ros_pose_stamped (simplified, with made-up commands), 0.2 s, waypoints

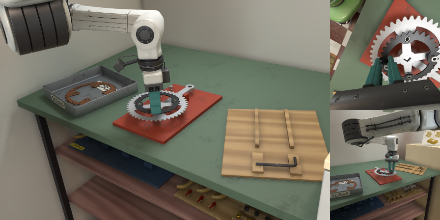R 631 104 73, 0 0 -100, 52 86 0, 18. Base. Camera 130 -680 575, 49 72 -48, 80 -60 -9
pose: {position: {x: 0.6314, y: 0.1043, z: 0.0732}, orientation: {x: -0.268, y: -0.964, z: -0.001, w: 0.002}}
gripper: {position: 0.0180}
base: {forward: 0.0000, left: 0.0000, turn_left: 0.000}

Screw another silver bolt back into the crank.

pose: {position: {x: 0.6526, y: 0.0965, z: 0.0738}, orientation: {x: -0.269, y: -0.963, z: 0.001, w: 0.002}}
gripper: {position: 0.0173}
base: {forward: 0.0000, left: 0.0001, turn_left: 0.000}
